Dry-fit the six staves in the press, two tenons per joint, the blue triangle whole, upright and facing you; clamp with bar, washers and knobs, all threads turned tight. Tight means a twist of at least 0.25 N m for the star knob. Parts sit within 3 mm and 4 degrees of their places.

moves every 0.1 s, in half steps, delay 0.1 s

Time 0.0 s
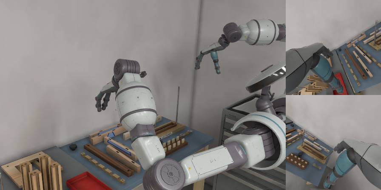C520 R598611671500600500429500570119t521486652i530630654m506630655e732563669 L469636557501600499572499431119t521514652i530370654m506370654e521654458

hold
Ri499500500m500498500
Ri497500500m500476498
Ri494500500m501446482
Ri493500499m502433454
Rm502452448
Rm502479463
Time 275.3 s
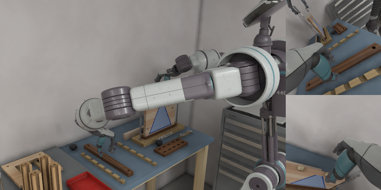C520 R533654696487598513448483583094t521501653i529615655m506615655e661602713 L457716604500600500429500430048t521476654i530408655m506407654e479605504

R426542519494496495500t500511500i500490500m500489500e438518489
R444564511489492492500t500511500i500490500m500489500e454524488
R463586502486490489500t500510500i500490500m500489500e465530486
R472600497484490488500t500509500i500489500m500489500e471536486
R476608495484490488500t500509500i500489500m500489500e472540484
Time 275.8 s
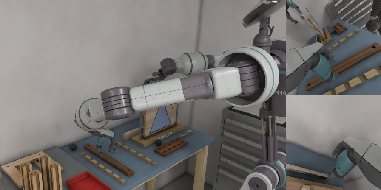C520 R515666700494600505443493582060t521518653i529599655m506597655e645606710 L457716605500600500429500430048t521476654i530408655m506407654e479605504

R476608495482488487500t500509500i500489500m500494500e469540482
R478610493482488487500t500509500i500494500m500495500e464540481
R475608494484488485500t500503500i500495500m500496500e458540476
R478608493485488486500t500504500e455540474
R478598493485490486500t500503499i500495499
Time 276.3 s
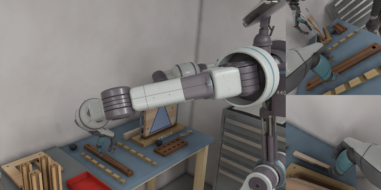C520 R510695697508599489435513575035t521530653i529586655m506586655e636616705 L457716604500600500429500430048t521476654i530408655m506407654e479605504

R484580495488492489500t501511498i500492498m500496499
R488556496493494492500t500501500i501500500m500499500
R493530500m500501500
R497510500500500500500
R501502498500500500500i500502500m500501500
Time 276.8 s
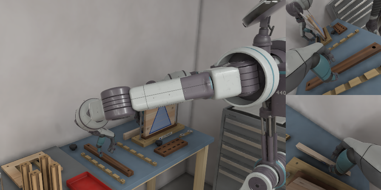C520 R506713696518597481432526569027t521534653i530582654m506583654e626624699 L457716605500600500429500430048t521476654i530408655m506407654e479605504

R501500498
hold
R500510500
R501520498500498500500
R504528498
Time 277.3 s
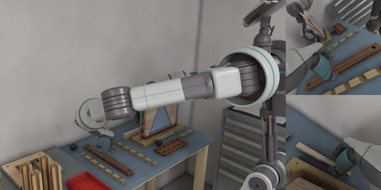C520 R506714696518597481432526569031t521533653i530584654m506584654e626624698 L457716605500600500429500430048t521476654i530408655m506407654e479605504

R503530500
R500522500e495504496
hold
hold
R500500500
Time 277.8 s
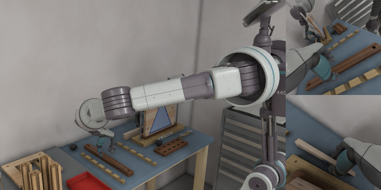C520 R506720695518597481431526568031t521533653i530584654m506584654e626626697 L457716605500600500429500430048t521476654i530408655m506407654e479605504

Rt500501500
Rt500504500i500497500m500496500
Rt500505500i500493500m500493500
Rt500505500i500490500m500495500
Rt500504500i500495500m500495500
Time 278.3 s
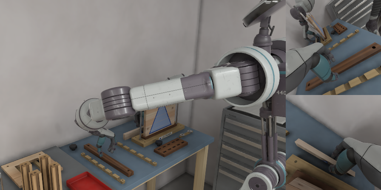C520 R506720695518597481432526568024t521536653i530581655m506580654e626626697 L457716605500600500429500430048t521476654i530408655m506407654e479605505

Rt500504500m500495500
Rt501507498i500496498m500498499
Rt502518494i499488496m500496498
Rt503529489i499481493m500492496
R500492500t503529489i499480493m501491496
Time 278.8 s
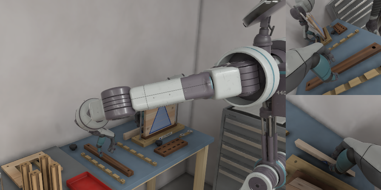C520 R506720695518597481431526568015t522540653i530576654m506576654e626626697 L457716605500600500429500430048t521476654i530408655m506407654e479605504

R500478500t503528489i500478492m501489495
R500454500
R503430500502500501500
R509412502503500502500e519456524
R518402503503500502500e530450530
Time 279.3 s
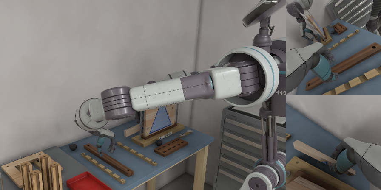C520 R506711695518597482431525568013t521542652i531575654m506576654e628623699 L457716605500600500429500430048t521476654i530408655m506407654e479605504

R526396505505500504500t503527490i498480492e540450530
R534396505505500506500e550452530
R537394508507500508500e554452528
R540396507507500508500t504526491i499481493m500490496e554452525
R538396506507500508500e550454523
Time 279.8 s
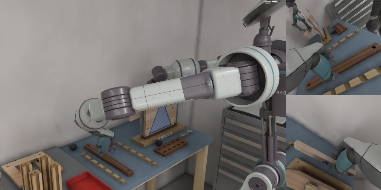C520 R513684697512598487430518570013t521542652i530575654m506576654e639610707 L457716605500600500429500430048t521476654i530408655m506407654e479605504

R538394506507500508500e550454520
R542404501508500506500t503524491e551458518
R551416496508500506500i498482493m500491496e556462515
R562440484507500508500t503523492i498483493e563474512
R570462473507500508500t503522492e568484509
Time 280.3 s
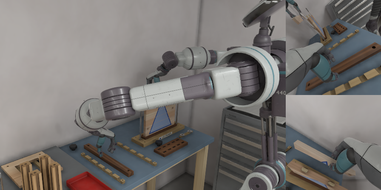C520 R524659698505600495430507571013t521542652i530575655m506576654e653599713 L457717604500600500429500430048t521476654i530408655m506407654e479605504

R566486469505500504500
R550494477503500502500
R527498488502500501500t503525491i500481493
R509502494
Rt504526490m501491496
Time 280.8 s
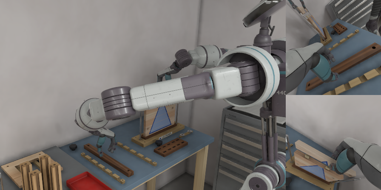C520 R538654693500600500430500571013t521541652i529575654m505575654e667597714 L457716605500600500429500430048t521476654i530408655m506407654e479605504

hold
hold
hold
hold
R500498500
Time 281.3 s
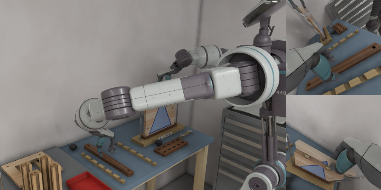C520 R538654692500600500429500571013t521542652i529575654m506575654e667597714 L457716605500600500429500430048t521476654i530408655m506407654e479605504

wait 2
R500500500t503525491
R500504500497500500500
R500512497496500499500
R498520496493502500500
R499524494491502498500
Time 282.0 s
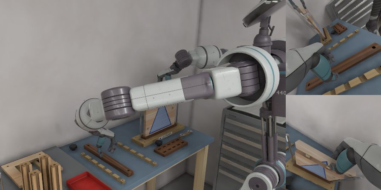C520 R538655692501600498430502571013t521542652i529575654m506575654e667598714 L457716604500600500429500430048t521476654i530408655m506407654e479605504

R500524497
R500524500
R500526500t502524492
R500526500
R499520502e501502498
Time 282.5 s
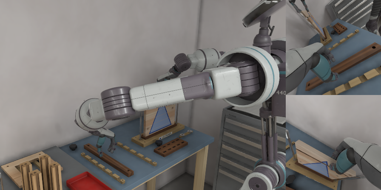C520 R538662691501600494430505571013t521541653i529575654m506575654e667601713 L457716605500600500429500430048t521476654i530408655m506407654e479605504

R499514502e500498500
Rt503524491i501482493m500492497
hold
hold
hold
L504506498
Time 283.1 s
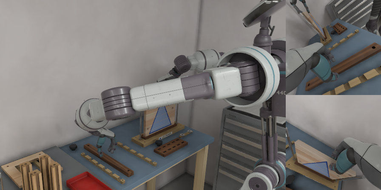C520 R538664692501600494430505571013t521541653i531574654m505575653e667601713 L457716604500600500429500430048t521476654i530408655m506407654e479605505

L505512496
L505522496
L503528500
L503530500
L500524500
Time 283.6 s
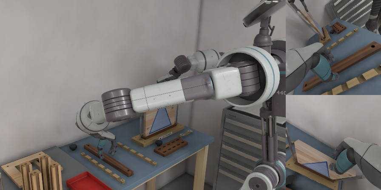C520 R538664692501600494430505572013t521541653i531574654m505575653e666601713 L458720604500600500429500430048t521476654i530408655m506407654e480607505

L498514499
hold
hold
Rt501519493i499487495m501495498 Lt500497500i500502500m500501500
Rt500507498i500495498m500498499 Lt500494500i500506500m500505500
